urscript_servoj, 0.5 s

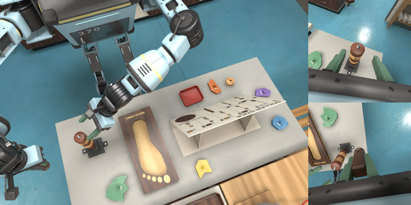R joints 133 37 -96 62 -80 101 -159, 617 -325 338, -1 0 -100, 8 -100 0, 25. L joints 131 7 -110 85 -60 25 -17, 527 -167 271, 13 -75 -64, -99 -17 0, 66. Torso joints 414. Base. Camera 804 3 1052, -35 12 -93, 34 94 0
servoj([2.3171, 0.6457, -1.6671, 1.0900, -1.3983, 1.7588, -2.7693]) # right
rq_move(197) # right
servoj([2.2817, 0.1262, -1.9210, 1.4887, -1.0398, 0.4314, -0.2994]) # left
rq_move(103) # left
set_torso([0.414])
set_base([0.000, 0.000, 0.0000])

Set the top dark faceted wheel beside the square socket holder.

servoj([2.3180, 0.6463, -1.6669, 1.0916, -1.3981, 1.7592, -2.7680]) # right
rq_move(220) # right
servoj([2.1874, 0.0181, -1.9144, 1.3377, -1.0486, 0.4325, -0.3462]) # left
